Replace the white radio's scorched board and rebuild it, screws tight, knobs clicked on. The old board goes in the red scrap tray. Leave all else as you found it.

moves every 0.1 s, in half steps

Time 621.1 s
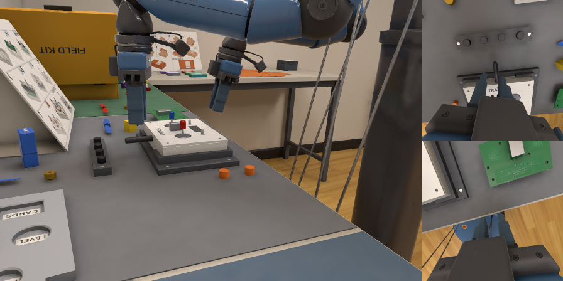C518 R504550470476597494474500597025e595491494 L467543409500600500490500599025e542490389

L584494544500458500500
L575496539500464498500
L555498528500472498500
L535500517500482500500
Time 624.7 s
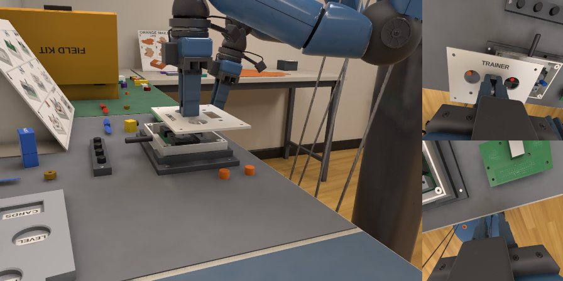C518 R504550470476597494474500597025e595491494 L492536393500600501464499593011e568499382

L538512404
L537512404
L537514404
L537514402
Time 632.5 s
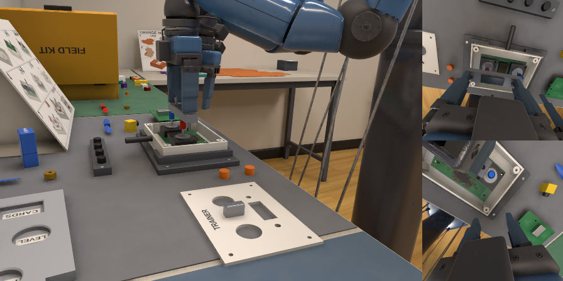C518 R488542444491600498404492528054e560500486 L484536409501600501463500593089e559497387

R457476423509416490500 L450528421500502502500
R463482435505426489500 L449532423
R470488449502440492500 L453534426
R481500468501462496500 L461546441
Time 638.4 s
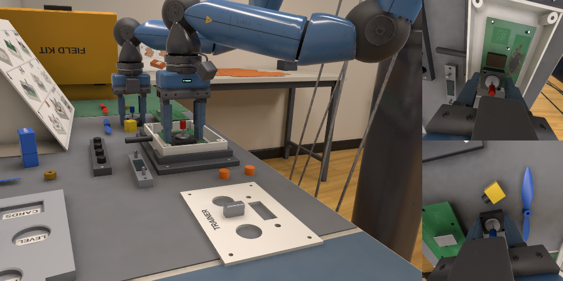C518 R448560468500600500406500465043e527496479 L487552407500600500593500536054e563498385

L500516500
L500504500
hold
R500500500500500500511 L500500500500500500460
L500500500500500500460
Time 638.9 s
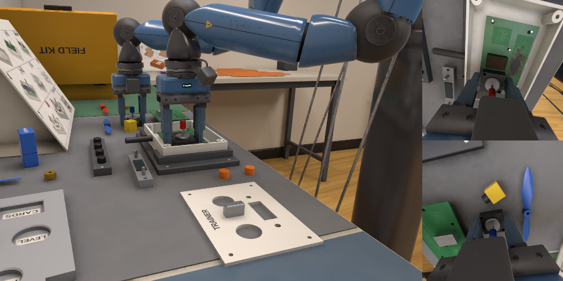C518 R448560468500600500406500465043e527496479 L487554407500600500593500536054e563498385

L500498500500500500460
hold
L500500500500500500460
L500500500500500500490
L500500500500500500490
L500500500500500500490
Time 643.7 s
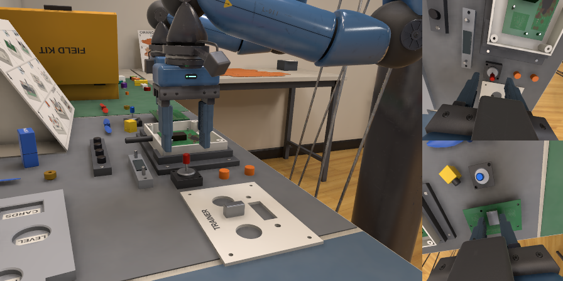C518 R467549477500600500465500594030e547500483 L490544379500600500593500537054e569499379

L491484545499440506500
L488500565500422510500
L485508577499412512500
L484514580503408513500
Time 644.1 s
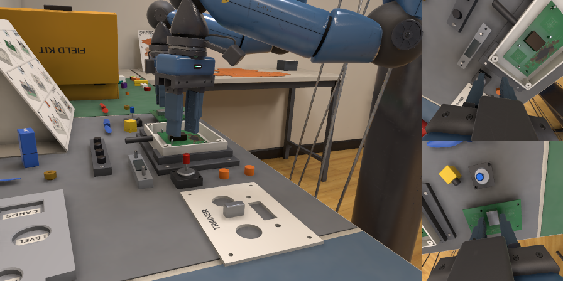C518 R467549477500600500465500594030e547500483 L488543390494600497566506575034e569499382

L482512580504406516500
L484512580508406517500
L484512580510406517500
L487510569509422513500
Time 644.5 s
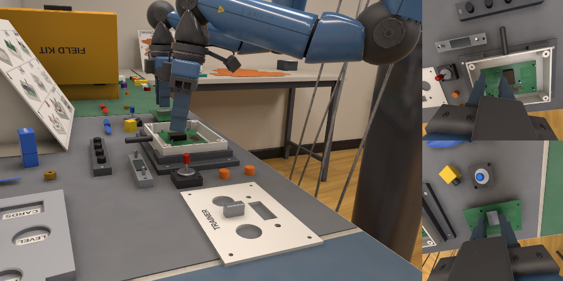C518 R467549477500600500465500594030e547500483 L484547410485599493490505599030e567499386

L490506549508444510500
L493502527506468508500
L498500510503488503500
hold
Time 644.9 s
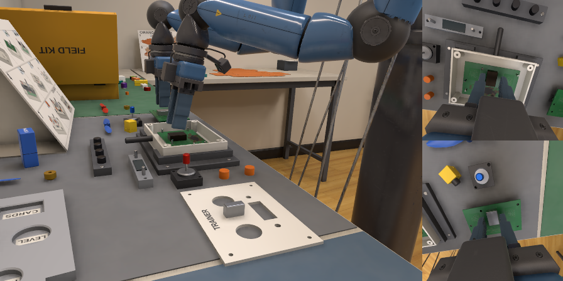C518 R467549477500600500465500594030e547500483 L482547417481598492464500593030e565498388

hold
hold
hold
L500512498
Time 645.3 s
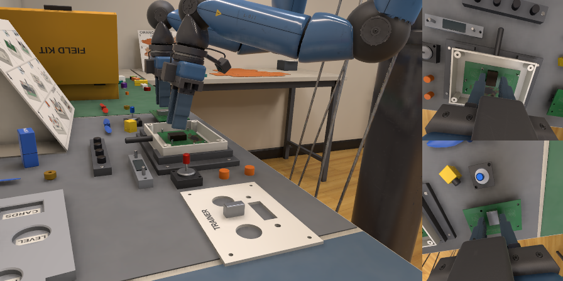C518 R467549477500600500465500594030e547500483 L482547417482598493463500593030e565498388

L500524498
L502526499
L502522500
L500514500
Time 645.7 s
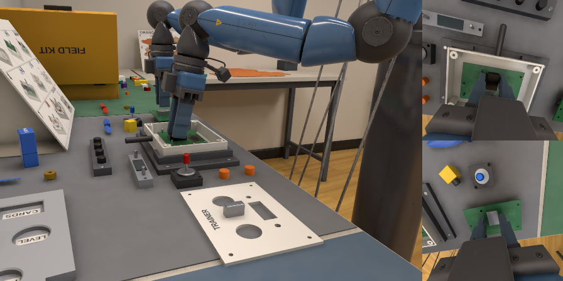C518 R467549477500600500465500594030e547500483 L482553417482598493463500593030e566498388

hold
hold
L500498500500500500470
hold
hold
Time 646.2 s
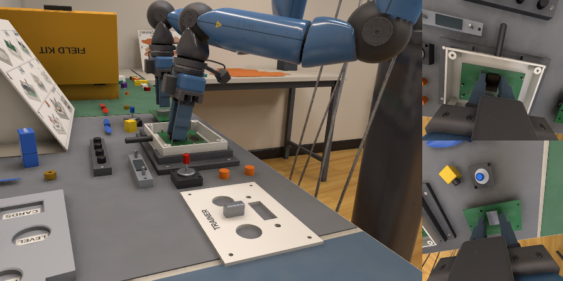C518 R467549477500600500465500594030e547500483 L482553417482598493463500593029e566498388

hold
hold
hold
L500486500
L500470500
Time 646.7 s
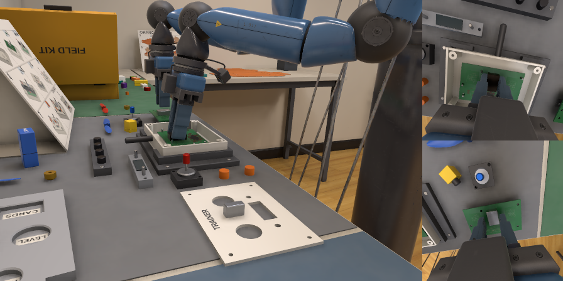C518 R467549477500600500465500594030e547500483 L482552417482598493463500593023e565498388

L500462500
L501460494
L503460478
L505466456
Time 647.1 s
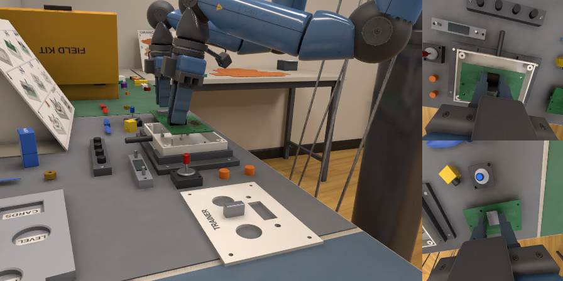C518 R467549477500600500465500594030e547500483 L482543415482598493463500593023e566498387

L507482430500502500500
L510498410
L511506400
L511504398498502500500
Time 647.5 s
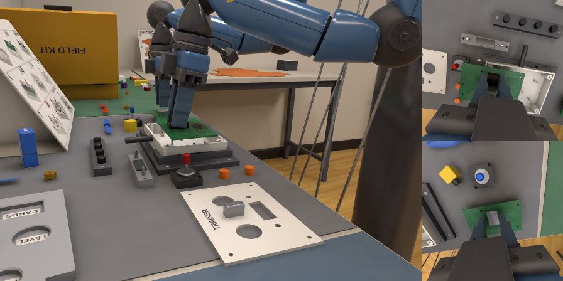C518 R467549477500600500465500594030e547500483 L484542396482598494464499593023e572500382

L511504398
L511504400
L511504400500502502500
L509504399
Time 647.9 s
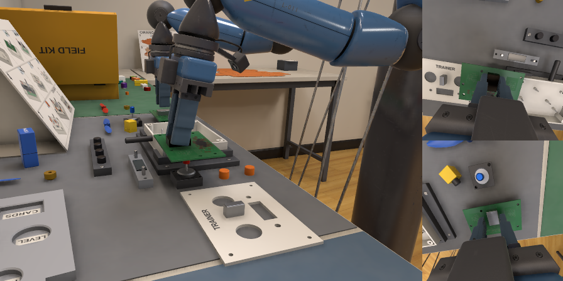C518 R467549477500600500465500594030e547500483 L487543373481598494466499594023e576500379

L509504399
L511506398498502500500
L511504398
L509504399
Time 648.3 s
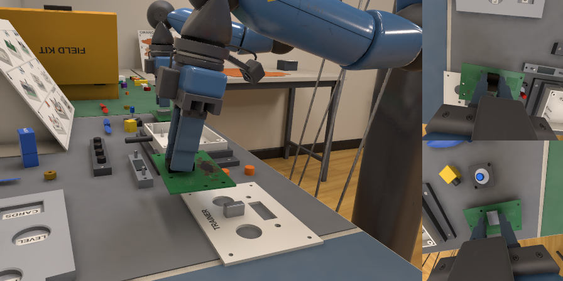C518 R467549477500600500465500594030e547500483 L489544351481598494467499594023e576500377

L509504399498500500500
L509504399498502500500
L509504397
L511504398
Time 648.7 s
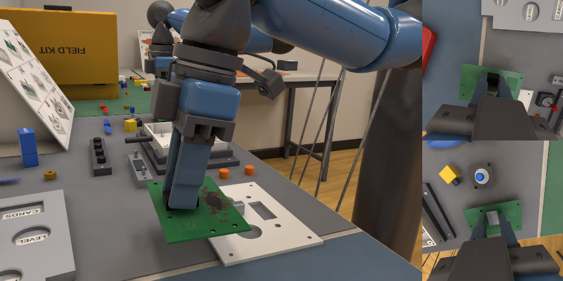C518 R467549477500600500465500594030e547500483 L492545328481598494468500595023e571499372

L511504398
L509504399498502500500
L509502399
L509502399
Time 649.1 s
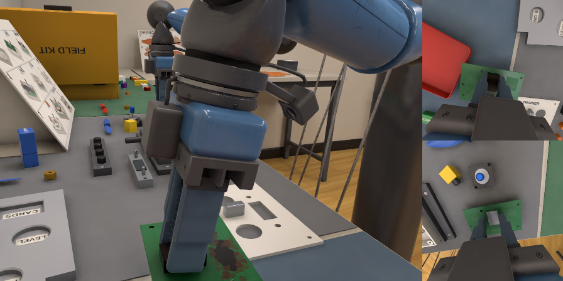C518 R467549477500600500465500594030e547500483 L494546305481598494469500595023e564497362

L511502400500502500500
L511504400
L511504398
L511502400
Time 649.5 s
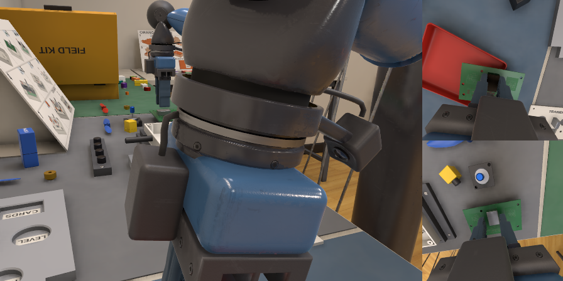C518 R467549477500600500465500594030e547500483 L496548282481598495470499596023e558491347

L508502409498502500500
L507504423
L506512450
L504518476
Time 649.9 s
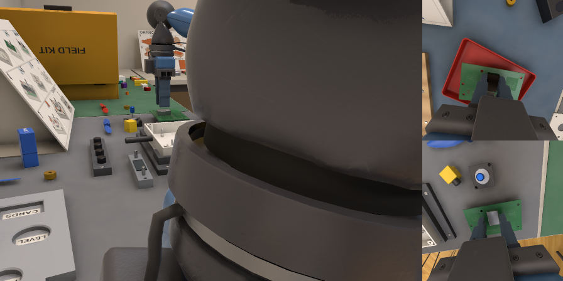C518 R467549477500600500465500594030e547500483 L498549265481598495471500596023e554483335

L502512492
hold
hold
R501512502 L505508503
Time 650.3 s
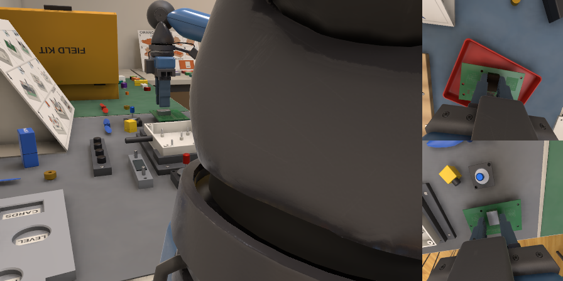C518 R467549477500600500465500594030e547500483 L498551264481598494471500596023e553482334

R503524503 L509518506
R504526501 L507524506
R502522500 L503526503
R500512500 L502520500
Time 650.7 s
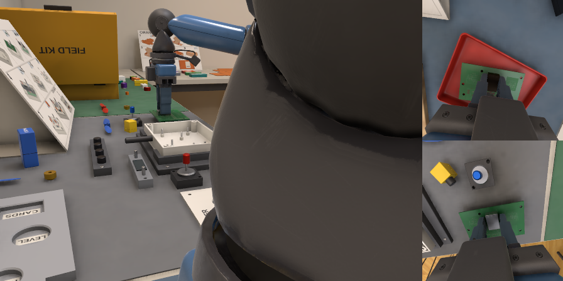C518 R468554477500600500465500594030e548500483 L500556265481598494471500596023e554483334

L502514500
R500500500 L500508500
hold
hold
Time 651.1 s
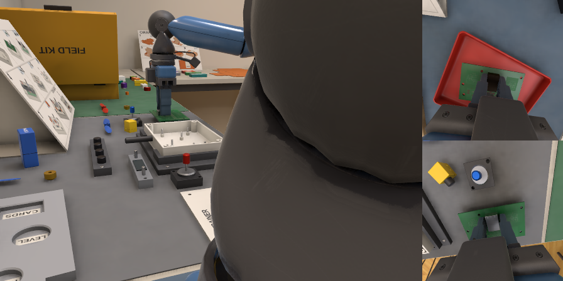C518 R468555477500600500465500594030e548500483 L500558265481598494471500596023e554482333

R500500500500498500470 L500502502500500500510
L500502500500500500507
hold
L500500500
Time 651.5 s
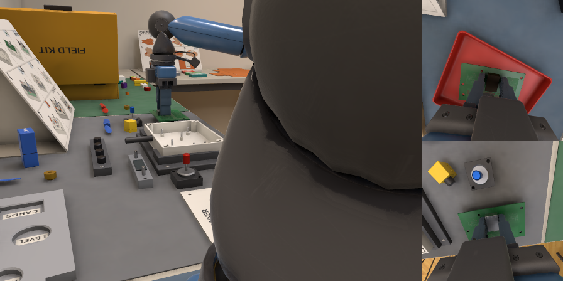C518 R468555477500600500464500593024e548500483 L500558265481598494471500596033e554482334

hold
hold
hold
hold
R500480498 L500482500
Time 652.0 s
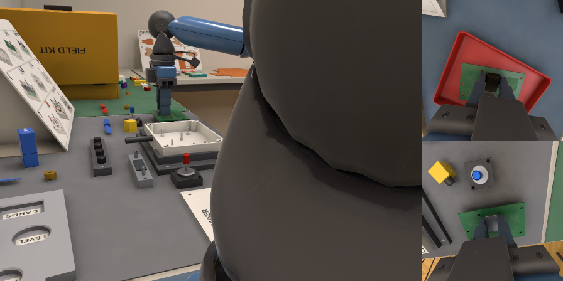C518 R468554477500600500464500593023e548500483 L500558265481598494471500596030e554482334

R502462490 L499464504500502500524
R508462469 L499456518499508498500
R514468444 L498458539499514498500
R522478421 L496474567497524495500
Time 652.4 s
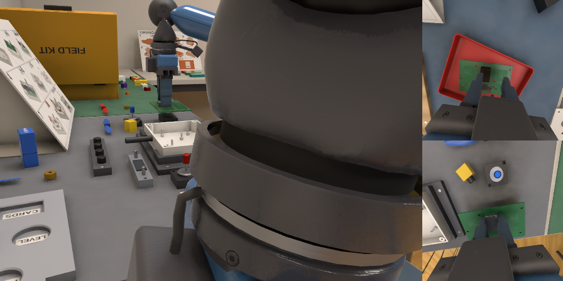C518 R470546468499600500464500593023e548500482 L499549271482598494479502598047e556486338

R526488405 L492490591496534493500
R525490399 L491498601496538493500
R523490399 L493498603496540493500
R525492399 L492498605498540493500
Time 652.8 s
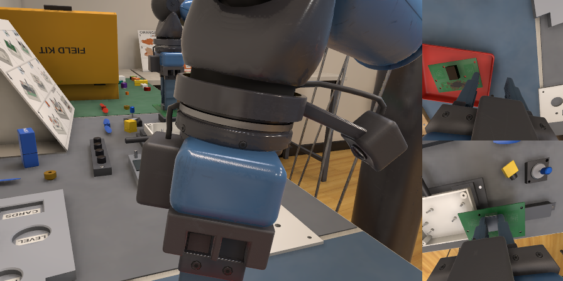C518 R476544446499600501464499593023e548500480 L497548294486599495509506599054e560493353

R525492399 L492498605498540493500
R525490399 L492500605498540493500
R525494401 L491500603498540493500
R521506417 L491498603500540494500
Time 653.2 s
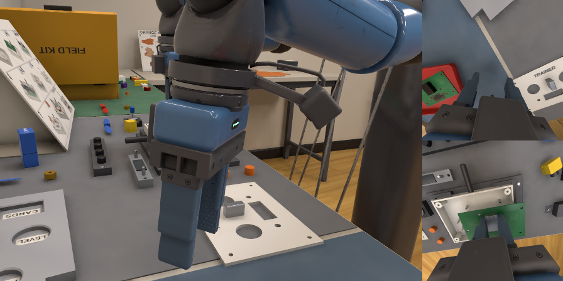C518 R481543424499600500464499593023e544499474 L495547317490599496539507592054e565497365

R516518438499498498500 L493498603500540494500
R509528465 L493498603499540496500
R503532486 L492498605500540494500
R500520498500500502500 L490496605500540494500
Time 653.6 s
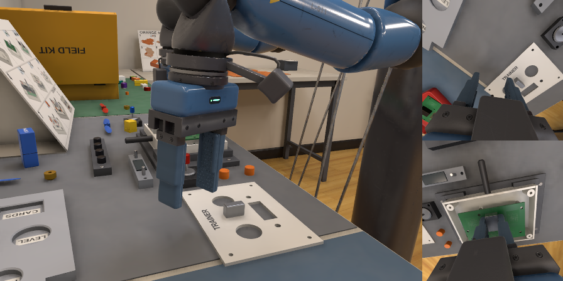C518 R483549417501600500463500593023e542498471 L494547338494600497563506578054e570499373

L490496605501540494500
R500500500 L493498603501540494500
L491498601501538494500
L490498598503538497500
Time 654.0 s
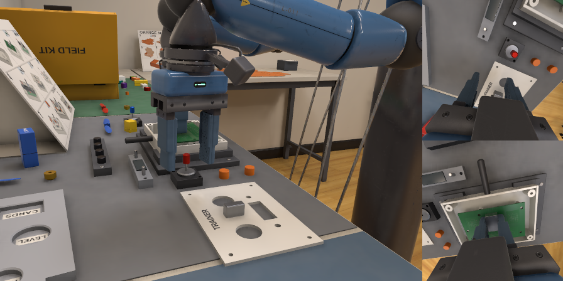C518 R483550417500600500464500593023e542499471 L492546361498600498584503555054e571500377

L492498591503534497500
L495498569503526497500
L495498544502518499500
R500498500 L497500522
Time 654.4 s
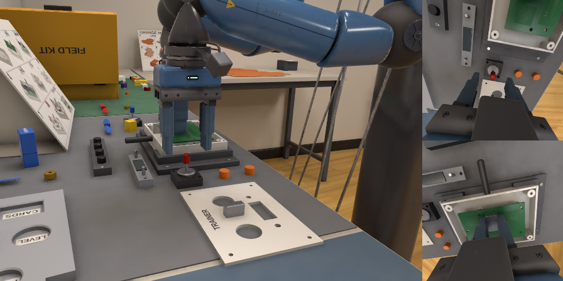C518 R483550417500600500464500593023e542499471 L491546377500600500594500535054e570499379

hold
hold
L500498498500500500500
R500500500
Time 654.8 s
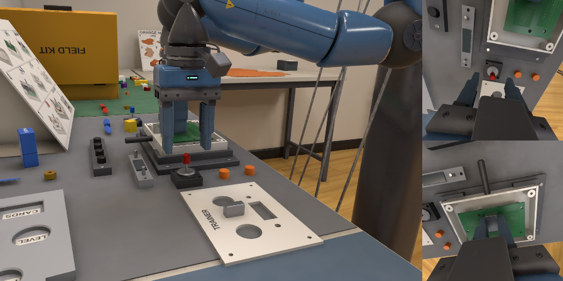C518 R483550417500600500464500593023e542499471 L491546377500600500594500535054e570499379

R500504500
R500508500
R500508500
R500510500
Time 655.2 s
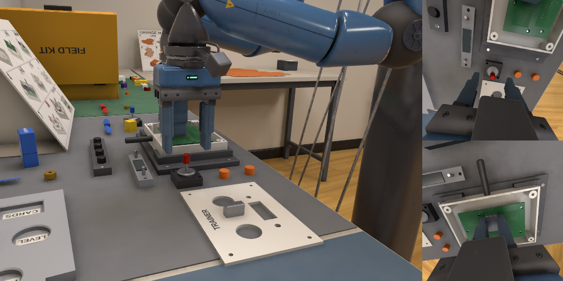C518 R483551417500600500464500593023e542499471 L491546377500600500594500535054e570499379

R500510500
R500510500
R500508500
R502506500
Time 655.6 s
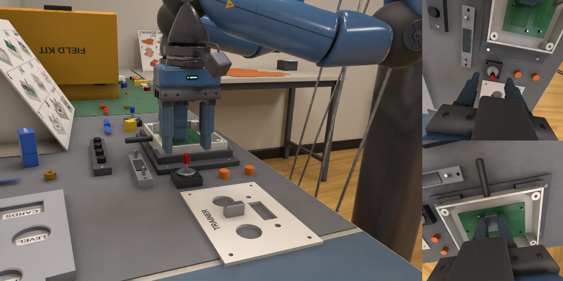C518 R483554417500600500464500593023e542499471 L491546377500600500594500535054e570499379

R502504500
hold
hold
L500516502
L500534502500502498500
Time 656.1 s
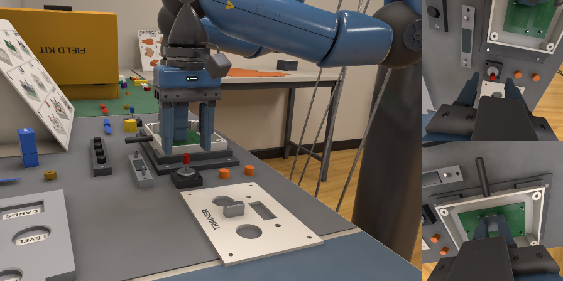C518 R483554417500600500464500593023e542499471 L491548377500600500594500535054e570499379

L500546502
L500548500
L502542500
L500532500
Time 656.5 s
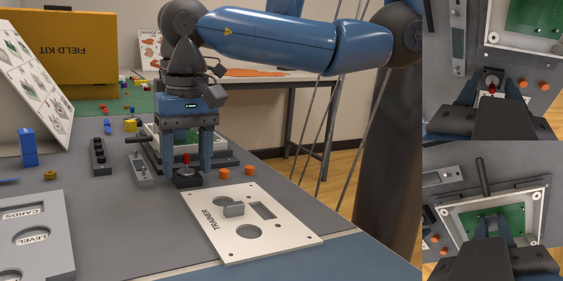C518 R483554417500600500464500593023e542499471 L491558377501600500594499535054e570499379

L500516500
hold
hold
R500500500500500500510 L500500500500500500460
R500500500500500500507 L500500500500500500460
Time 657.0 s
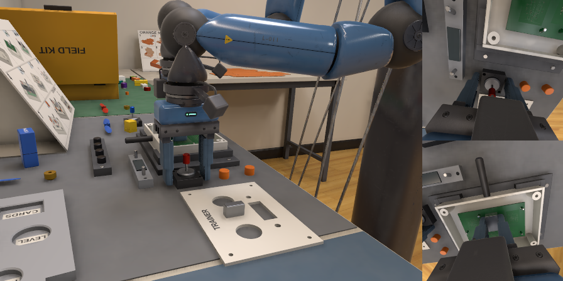C518 R483554417500600500464500593023e542499471 L491560377501600500594499535054e570499379

L500500500500500500460
hold
L500498500500500500460
L500498500500500500490
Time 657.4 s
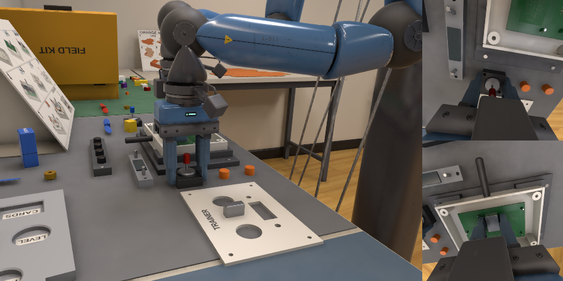C518 R483554417500600500464500593030e542499471 L491560377501600500594499535043e570499379

R500500500 L500500500500500502490
L500500500500500502490
hold
hold
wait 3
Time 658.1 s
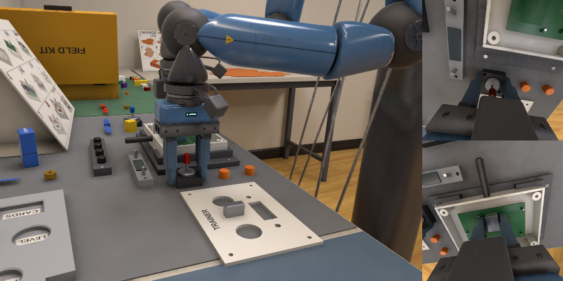C518 R483554417500600500464500593030e542499471 L491560377500600500594500535043e570500379

R500482500 L500484502
R500466502500498500524 L500468506
R491458512500490500500 L498458524
R481460528500478500500 L495454544500498498500
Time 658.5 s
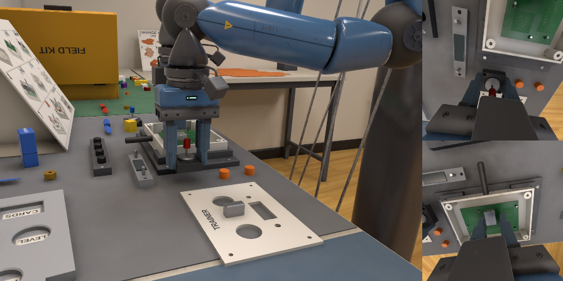C518 R482548418500600500460500592030e542499471 L490554380500600500594500535043e570500379

R467476549500456500500 L492460566
R454494569500438500500 L490468580
R445500579500430500500 L489472584
R444502583500428500500 L488476581
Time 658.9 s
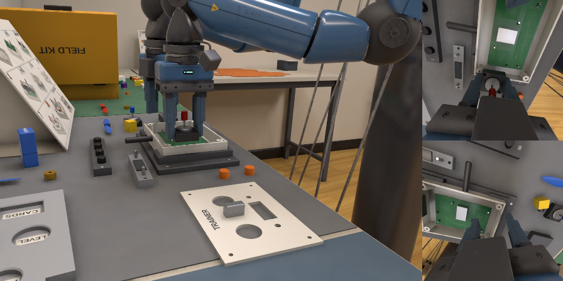C518 R472545432500600499426501567054e540499474 L488546396500600500594500535043e566499382

R444504583502426500500 L492494566
R444502583502426500500 L495510546
R442502582502426500500 L498522524
R443502580501426502500 L500526508
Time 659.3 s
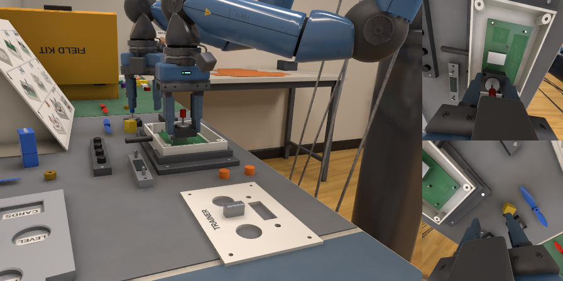C518 R458546453501600500400501510054e535498476 L487549407501600500594499535043e563498385

R446502577500430502500 L502516500
R453502571500438500500 L500504500
R464502553502452500500
R477502533501468502500
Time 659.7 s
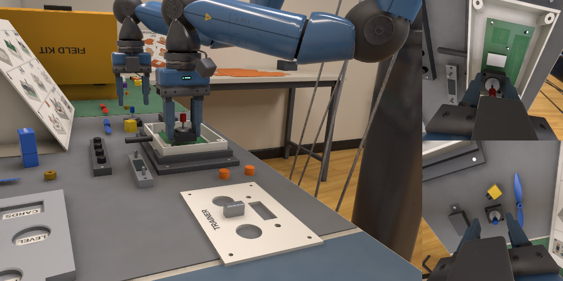C518 R449546467501600500405500468054e528496479 L487550408501600500594499535043e563498385

R490500516
R497498503502496500500
R500498500
R500500500500500500500
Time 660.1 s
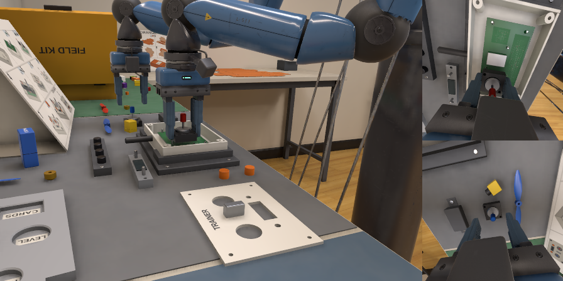C518 R448546468500600500407500464054e527496479 L487550407501600500594499535043e563498385

R500500500 L500500500500498500500
L500504500
L500508500
L500510500
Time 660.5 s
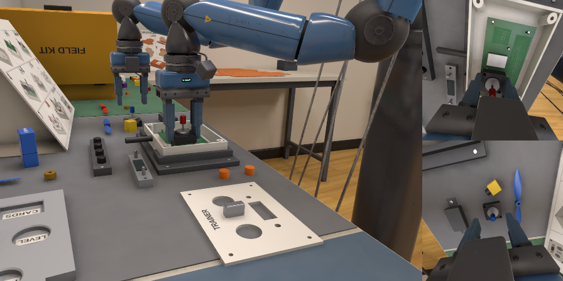C518 R448546468500600500406500465054e527496479 L487551407501600500593499536043e563498385

L500510500
L500510500
L502510500
L502506500
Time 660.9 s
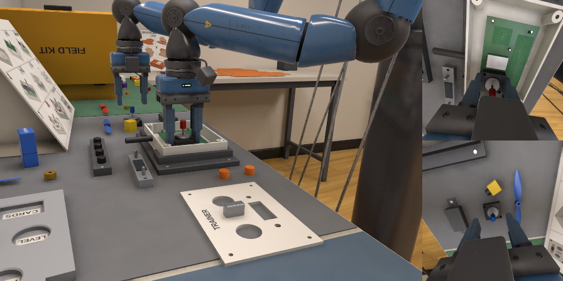C518 R448546468500600500406500465054e527496479 L487553407501600500593499536043e563498385

L500502500
hold
hold
R500516500
R500532500
